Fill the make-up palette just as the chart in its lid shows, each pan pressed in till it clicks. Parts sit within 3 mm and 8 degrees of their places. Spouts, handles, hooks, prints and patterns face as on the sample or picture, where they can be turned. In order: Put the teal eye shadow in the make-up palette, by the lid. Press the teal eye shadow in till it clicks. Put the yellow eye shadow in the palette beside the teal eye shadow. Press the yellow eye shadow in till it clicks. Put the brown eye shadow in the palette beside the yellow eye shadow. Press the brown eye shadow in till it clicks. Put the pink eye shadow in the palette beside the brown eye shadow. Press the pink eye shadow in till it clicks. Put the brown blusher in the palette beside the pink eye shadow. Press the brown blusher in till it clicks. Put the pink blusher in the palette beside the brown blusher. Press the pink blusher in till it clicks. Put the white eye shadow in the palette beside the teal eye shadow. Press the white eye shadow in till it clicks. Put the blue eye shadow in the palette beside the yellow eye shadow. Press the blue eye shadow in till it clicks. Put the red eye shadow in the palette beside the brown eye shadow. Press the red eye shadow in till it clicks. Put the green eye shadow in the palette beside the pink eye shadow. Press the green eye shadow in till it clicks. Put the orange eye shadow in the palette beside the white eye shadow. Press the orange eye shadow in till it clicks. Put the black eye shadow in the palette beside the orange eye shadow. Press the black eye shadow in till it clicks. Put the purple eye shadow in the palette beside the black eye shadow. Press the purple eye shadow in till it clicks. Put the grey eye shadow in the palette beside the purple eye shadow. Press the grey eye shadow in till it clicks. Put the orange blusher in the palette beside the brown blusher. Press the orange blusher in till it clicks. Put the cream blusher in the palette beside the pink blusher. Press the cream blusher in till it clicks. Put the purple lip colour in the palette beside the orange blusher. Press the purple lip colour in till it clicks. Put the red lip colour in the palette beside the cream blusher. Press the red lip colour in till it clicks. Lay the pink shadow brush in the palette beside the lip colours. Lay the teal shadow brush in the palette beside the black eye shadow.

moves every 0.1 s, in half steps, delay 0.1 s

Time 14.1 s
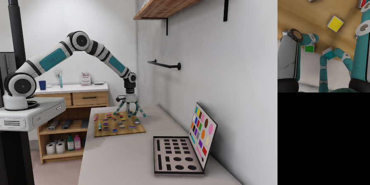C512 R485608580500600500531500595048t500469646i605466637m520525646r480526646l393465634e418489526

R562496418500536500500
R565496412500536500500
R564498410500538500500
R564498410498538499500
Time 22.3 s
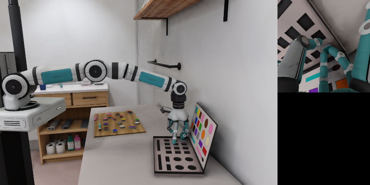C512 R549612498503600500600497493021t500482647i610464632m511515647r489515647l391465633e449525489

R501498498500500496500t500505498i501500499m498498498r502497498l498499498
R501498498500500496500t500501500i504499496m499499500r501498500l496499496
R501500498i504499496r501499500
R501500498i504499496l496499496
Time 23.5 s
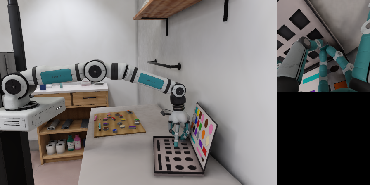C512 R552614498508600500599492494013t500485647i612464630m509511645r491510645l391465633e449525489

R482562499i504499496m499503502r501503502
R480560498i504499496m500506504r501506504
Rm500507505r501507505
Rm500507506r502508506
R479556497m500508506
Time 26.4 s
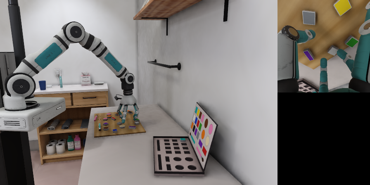C512 R480608563502600500600498505066t500459647i610465632m524533647r476533647l391465633e416479517

R431500558499496502500
R441500549
R455500537501498503500
R469500524
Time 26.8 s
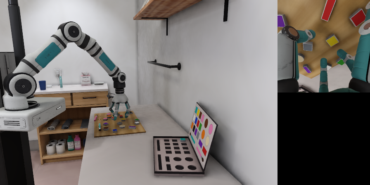C512 R467608576501600499600499508066t500459647i610465632m524533647r476533647l391465633e409478524

R483500514502498501500
R492500507
hold
hold
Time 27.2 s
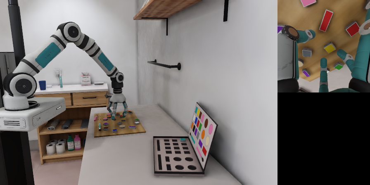C512 R464608579500600500600500509066t500459647i610465632m524533647r476533647l391465633e408478525

hold
R496498498
R496502498
R498514499
R499528497500498500500
R499530497
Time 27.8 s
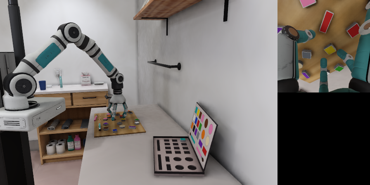C512 R463611579500600500600500509066t500459647i610465632m524533647r476533647l391465633e408479526

R498522499t500502500i503499497m499498500r501498500
R498514499t500505500m497495500r503495500
R498508499t500508500m495493500r505493500
Rt500507500m497496500r503496500
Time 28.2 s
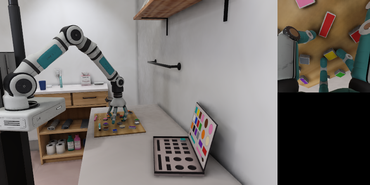C512 R464616579500600500600500510060t500462647i610465632m522530647r477530647l391465633e410482528

Rt500505500m496496500r504496500
Rt500501500m499499500r501499500
Rt500501499i501499499m498498499r502498499l498499498
Ri499500500l499499499
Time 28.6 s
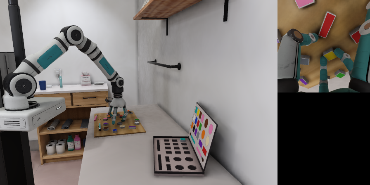C512 R464616579500600500600500510050t500468647i610464632m520527647r480527647l391465633e410482528

R498496499t500503499i499500501m497497499r503497499l500499500
R498488499i498501501l501500500
R499476497i496501503
R503466490i497501503
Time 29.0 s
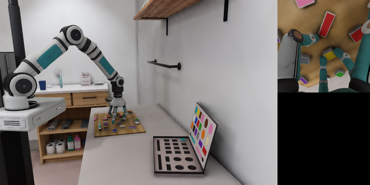C512 R464615579500600500600500510046t500470645i608465633m520525647r480525646l393465634e410482528

R512462482500502500500i496501503l503501502
R527472467
R542482453500504500500i499500501
R558490436i499500500l502501502
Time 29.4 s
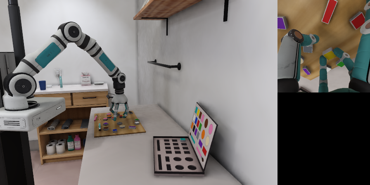C512 R468608574500600500600500508045t500471645i604466636m520524647r480524646l395465635e409479524

R567494428500504500500
R569498424i500500499
R568500423500504500500i500501500
R570498422i500500501
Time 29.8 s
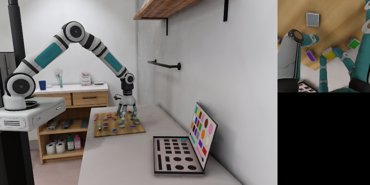C512 R483608559500600500600500506045t500471645i604466636m520524647r480524646l396466637e416479517

R570498422498504499500i500500501
R570498422
R570498422499502497500i501500499
R570496422501504498500i502499498
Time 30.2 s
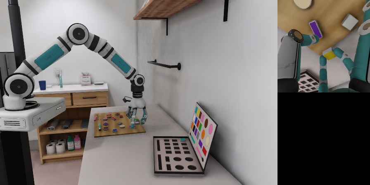C512 R496608544500600500600500504045t500471645i604466637m520524647r480524646l397466637e423482509

R569498424
R569498424498504499500i499500500
R570498422498504499500i498501501
R570496422
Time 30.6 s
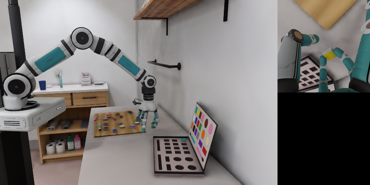C512 R514608525500600500600500501045t500471645i605466636m520524647r480524646l397466637e431488502

R569496421501504498500
R568498423
R569498424498504499500
R568500426
